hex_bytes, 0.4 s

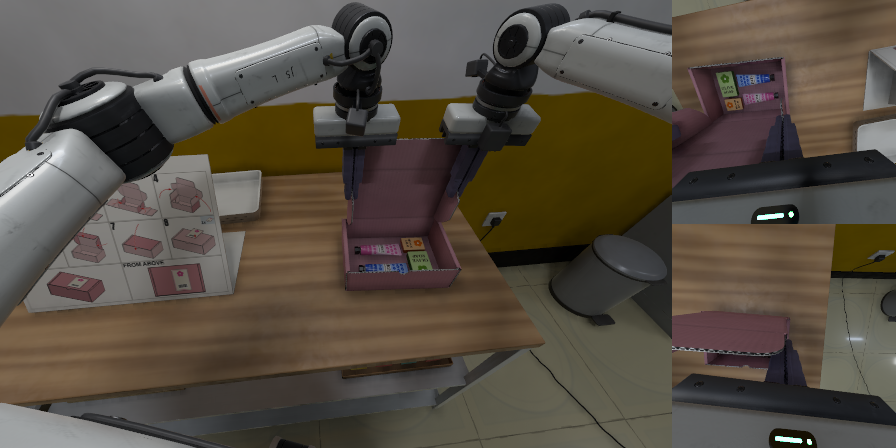R 241 326 413, 0 100 9, 100 1 -2, 2. L 30 326 407, 0 100 8, -100 1 -8, 2. Base. Head 12 46. Camera 1263, 0 72 70, 100 0 0

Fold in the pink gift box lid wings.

67F7FD87781CA498FCF8E9807FA87A8405B571BF92800800800800800
